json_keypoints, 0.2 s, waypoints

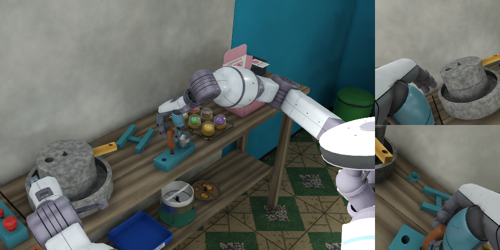R 788 -203 908, -1 0 -100, 95 -30 -1, 19, tips 22 39 153, 30 80 155, 5 76 155. L 901 292 971, 22 -37 -90, -79 47 -38, 119, tips 21 14 152, 29 -130 153, 6 -130 155. Base. Camera 359 891 1722, 27 -79 -55, -94 -34 2
{"right": {"points": [789.1, -203.1, 1028.2, 769.9, -197.2, 908.3, 807.0, -208.9, 908.1], "thumb": [21.6, 38.7, 153.3], "index": [30.0, 80.0, 154.8], "middle": [5.5, 75.8, 154.5]}, "left": {"points": [874.7, 336.2, 1079.7, 845.7, 324.6, 944.6, 955.8, 258.8, 998.1], "thumb": [21.3, 13.7, 151.8], "index": [29.5, -129.5, 153.2], "middle": [5.9, -129.9, 154.7]}, "base": [0.0, 0.0, 0.000]}

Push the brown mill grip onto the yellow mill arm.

{"right": {"points": [812.0, -180.3, 1056.2, 799.8, -176.8, 936.3, 822.9, -184.1, 936.1], "thumb": [22.6, 51.3, 150.0], "index": [29.5, 71.2, 152.6], "middle": [5.9, 71.2, 152.7]}, "left": {"points": [875.0, 336.5, 1079.6, 845.9, 324.9, 944.5, 956.1, 259.1, 998.0], "thumb": [20.9, 14.1, 152.3], "index": [29.5, -130.1, 153.3], "middle": [5.5, -129.7, 154.9]}, "base": [0.0, -0.1, 0.000]}
